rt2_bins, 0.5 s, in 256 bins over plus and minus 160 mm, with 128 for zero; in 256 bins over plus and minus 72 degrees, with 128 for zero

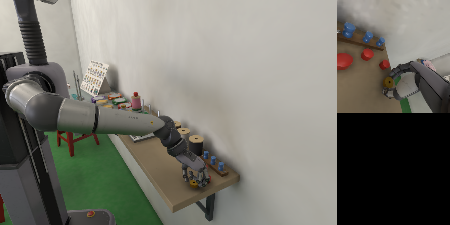R 606 -328 21, 0 0 -100, 89 -45 0, 32, tips 13 16 105, 20 61 105, 6 61 105, -8 34 55. Base. Camera 491 -835 462, 7 92 -38, 100 -7 -1

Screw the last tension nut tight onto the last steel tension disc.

0 128 128 127 128 128 128 204 128 134 128 128 121 128 128 121 128 128 128 128 128 128 128
